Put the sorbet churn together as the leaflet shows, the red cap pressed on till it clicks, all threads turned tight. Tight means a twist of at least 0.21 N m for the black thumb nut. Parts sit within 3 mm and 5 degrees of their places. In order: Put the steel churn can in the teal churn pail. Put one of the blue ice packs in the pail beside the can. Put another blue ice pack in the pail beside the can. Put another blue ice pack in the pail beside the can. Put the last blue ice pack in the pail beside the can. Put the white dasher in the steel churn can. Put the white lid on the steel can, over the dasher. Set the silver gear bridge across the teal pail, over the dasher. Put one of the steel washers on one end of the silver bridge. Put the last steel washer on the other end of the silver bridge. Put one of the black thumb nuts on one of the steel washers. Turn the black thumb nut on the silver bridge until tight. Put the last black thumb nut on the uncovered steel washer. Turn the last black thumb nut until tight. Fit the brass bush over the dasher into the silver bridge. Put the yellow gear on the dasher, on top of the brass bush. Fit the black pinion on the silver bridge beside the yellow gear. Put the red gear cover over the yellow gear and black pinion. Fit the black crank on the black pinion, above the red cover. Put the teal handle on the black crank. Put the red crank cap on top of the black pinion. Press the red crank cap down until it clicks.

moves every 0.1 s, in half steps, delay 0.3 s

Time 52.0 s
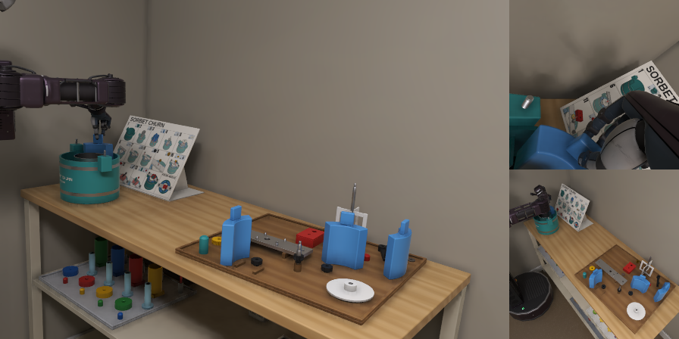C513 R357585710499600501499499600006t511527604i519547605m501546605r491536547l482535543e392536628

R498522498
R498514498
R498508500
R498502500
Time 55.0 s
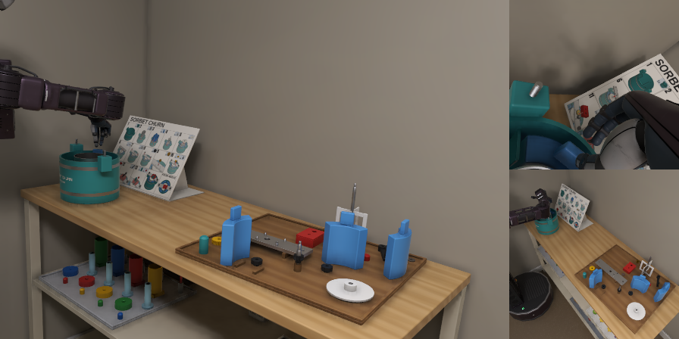C513 R357588710499600501499499600016t512524604i519554605m505554605r491534554l481534548e391541627

R498520500500500498500r500499501
R498508500l500499501
Rm501502501
Rm501503501
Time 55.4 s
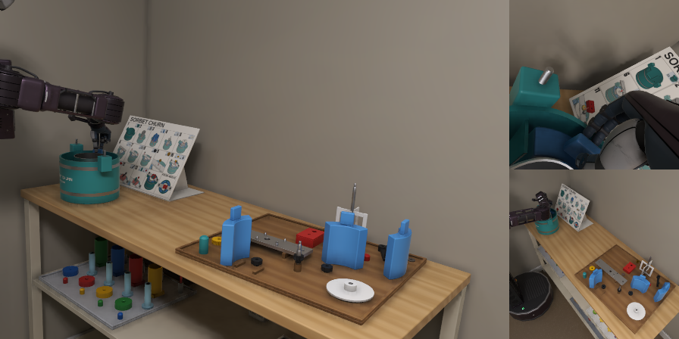C513 R357594710500600500499500600016t512524604i519554605m505552604r491534555l482534549e390545627

R498504500
Rt500505500i501496500m500498501
hold
Rt500505500i500496500m500502501
Rt500501500i500496500
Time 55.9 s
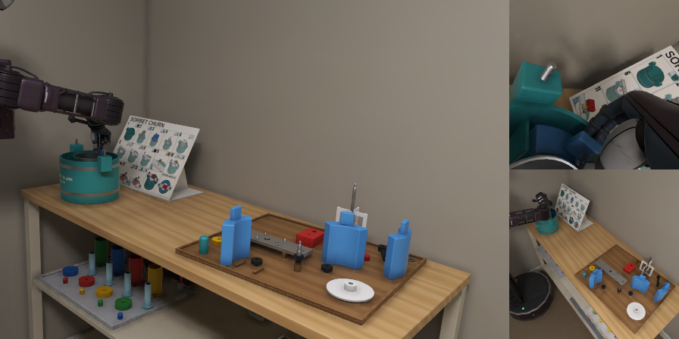C513 R357594710500600501499499600014t513525605i520553605m505551604r492534556l482533550e390545627

hold
Rt501508498i499497499m500497500r500500499
Rt502517494i498494497m500493498r500500497l501500498
Rt503522491i498491496m499491497
R498500500
R498496500i498490496m499491496r500500498l501500498
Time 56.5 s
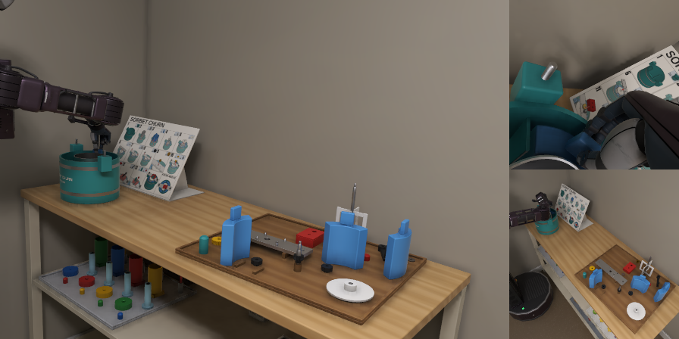C513 R357595710500600501499499600009t513528605i520550605m505550604r492534555l482533550e390545627

R498494500t502520492r500500498
Rr500500498l500500498
hold
Rr500500498l500500498
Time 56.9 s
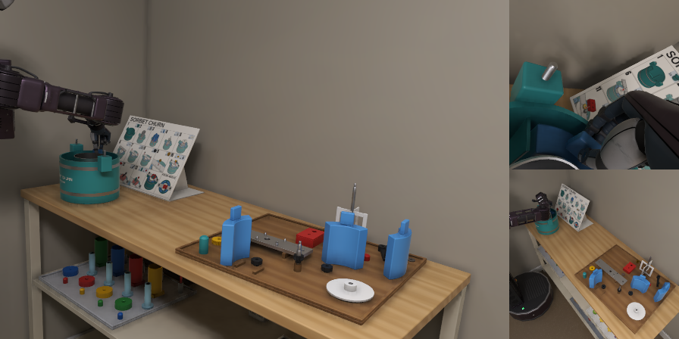C513 R357595710500600500499500600007t513530604i519549605m505549604r492533553l483533547e390545627

hold
R498496500
R498496500502504500500t501520492r500501498l500501499
R498498500504510499500
hold
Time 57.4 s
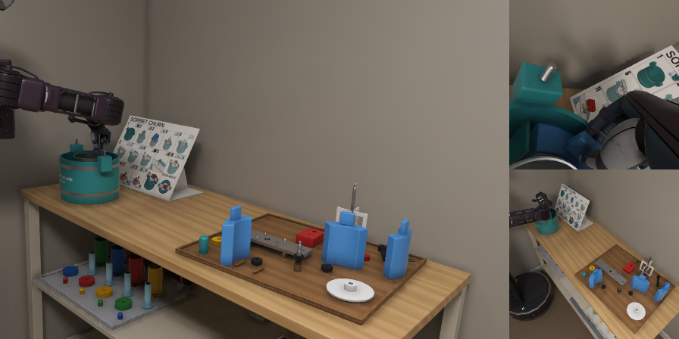C513 R357594710500600500499500600007t513530604i519549605m505549604r492533550l482533545e390545627

R498502498
Rr500501499l500501499
hold
hold
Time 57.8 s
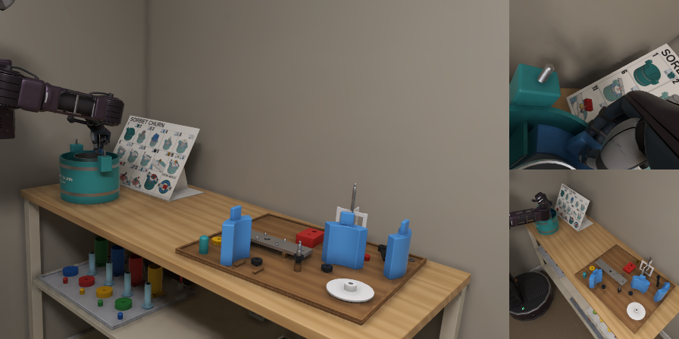C513 R357594710501600502503498600007t512530604i519549605m505549605r492534548l482534544e390545627

Rt501510496i500495498m500495498
Rt499500500i500499500m500499500r500499501l500499501
Rt500498500i500502500m500502500
Rt500497500i499504500m500504500
R498500500
Ri500502500
Ri501500500m500503501
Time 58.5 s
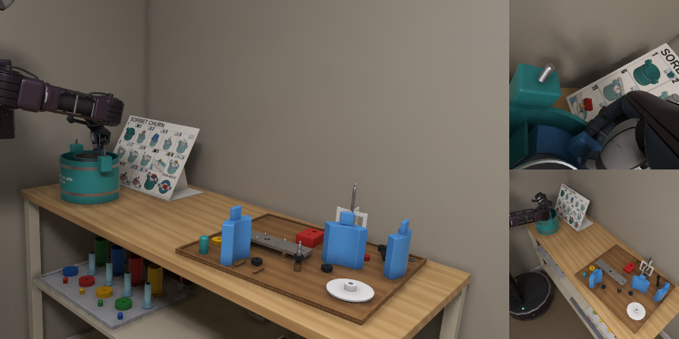C513 R357594710501600502503498600011t512527605i519551605m505550604r492534549l482534544e390545627

Ri500499500
R498492500m500503501
R498478500m500504501e504480503
R498466500
R498462500m500499500
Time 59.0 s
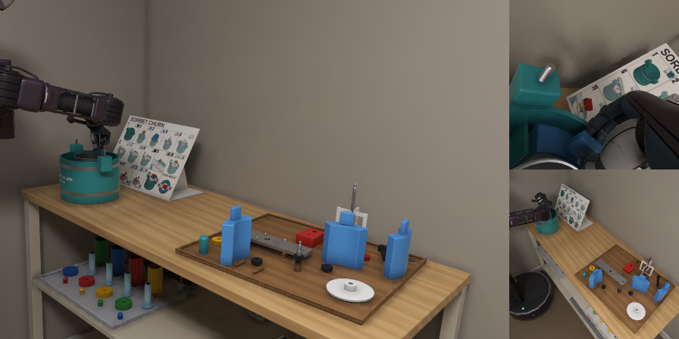C513 R357594710501600502503498600014t512526604i519553605m505553605r492534549l482534544e390545627

R498470500
R498484500t500499500i501501500r500500503l500500501
R498494500
Rr500499503l501499504
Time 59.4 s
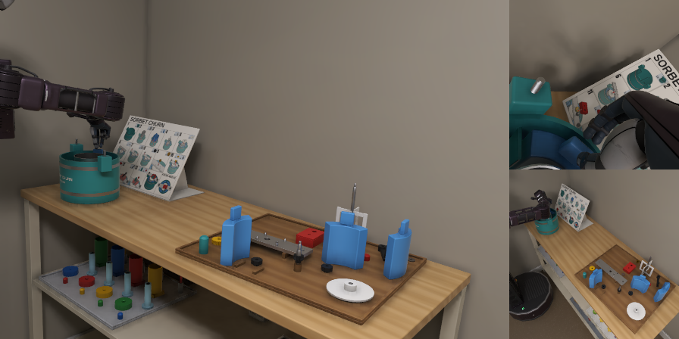C513 R357588710501600502503498600014t512526604i519552605m505554605r492534549l482534544e391541627

Rm500501500r500500502
R501496496500502500500t501495500i500505500m500505500r500500502l500500503
R511484484500506500500r500500502l500500502
R529474465500514500500
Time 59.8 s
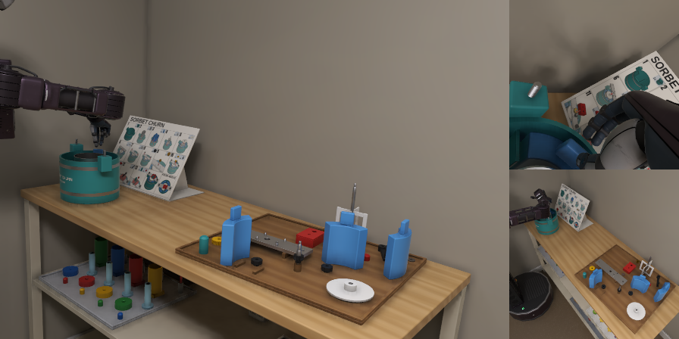C513 R357587710501600502503498600015t512525604i520553605m505553605r492533552l482533547e391540627

R555478435500526500500r500500502l500500501
R581490410500538502500l500500501e568492423
R596496392500544502500e573488406
R602498385498546500500e567456405
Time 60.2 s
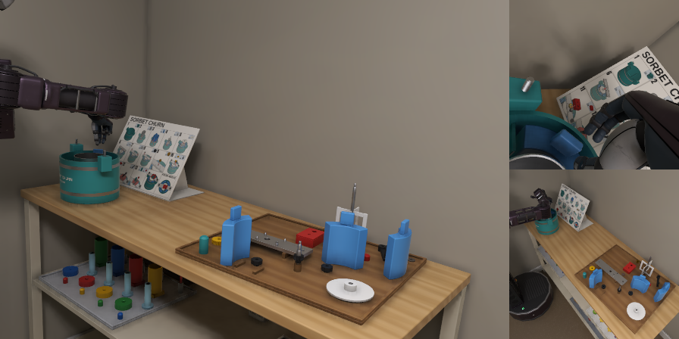C513 R363584704501600502513498599025t513521604i520558605m505558605r492533554l482533549e397539622

R604500384498548500500e560438401
R602500385498548502500e550436400
R602500385498548502500e538444397
R604500384498548502500e531456392
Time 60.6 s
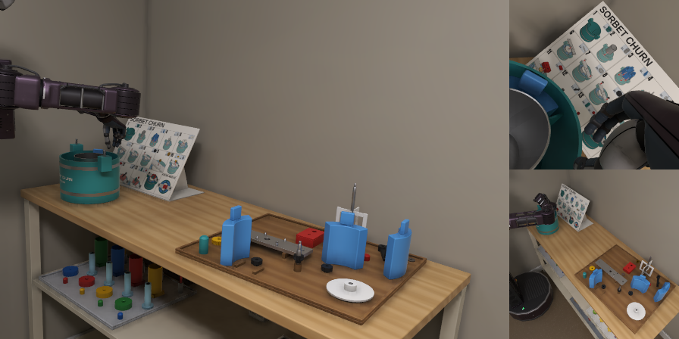C513 R383583682501600502542497591025t513520604i520558605m505558605r492534555l482533550e410532603

R604500384498548502500e520460394
R603500385498548502500e515474391
R601500387498548500500e506488395
R602500385498550500500e500496392
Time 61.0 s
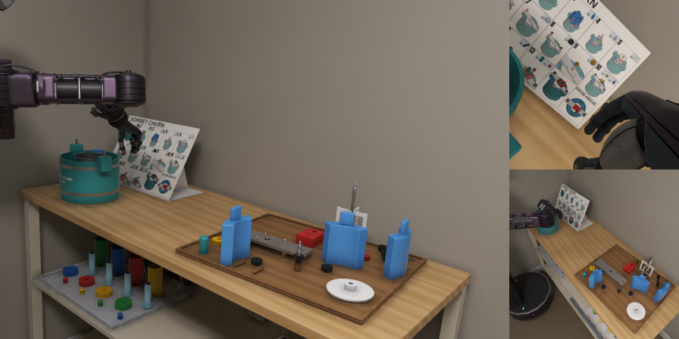C513 R403583660500600502568498573025t513520604i520558605m505558605r492534555l482533550e417523582

R602500385498548500500
R603498387498548500500
R603500385498548500500
R601500387498548500500e479504417
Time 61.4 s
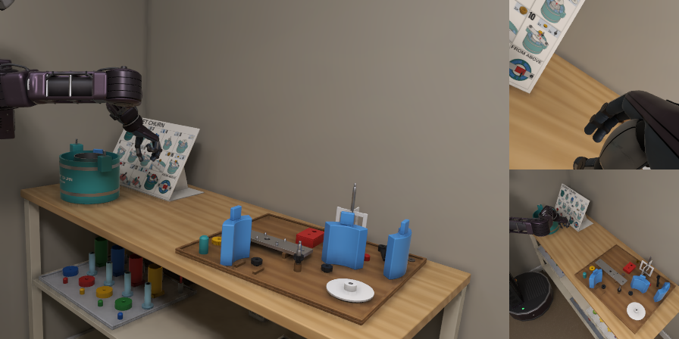C513 R423583638500600502588499547025t513520604i520558605m505558605r492534555l482533550e417522561

R601500387498548500500
R601498387498548500500
R601498387498548500500
R601498387498548500500
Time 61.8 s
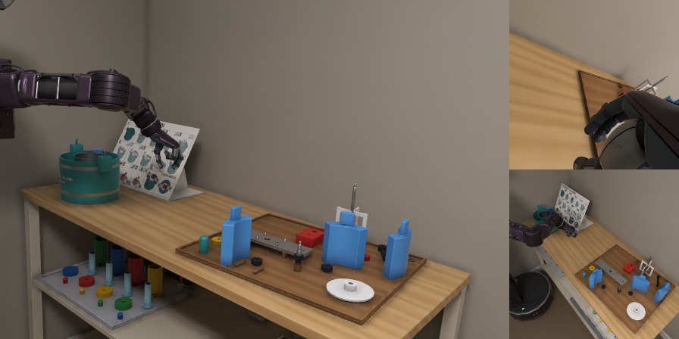C513 R444584615500600501599500517025t513520604i520558605m505558605r492534555l482533550e414523545

R603498387498548500500e488502475
R603498387498548500500e494498489
R603498387498546498500e500498500
R603500389498546498500
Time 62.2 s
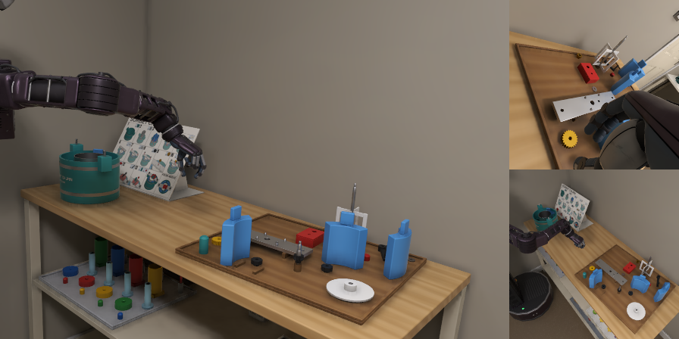C513 R464584593499600501599501484025t513520604i520558605m505558605r492534555l482533550e410525537

R598502393498546498500
R592506402498544498500
R565522429498532498500
R536536462498518498500
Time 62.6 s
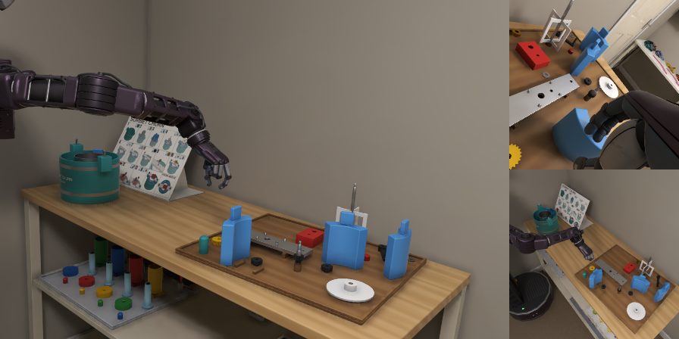C513 R484584571499600501589501455025t513520604i520558605m505558605r492534555l482533550e411525539

R513530486
hold
R500500502
hold
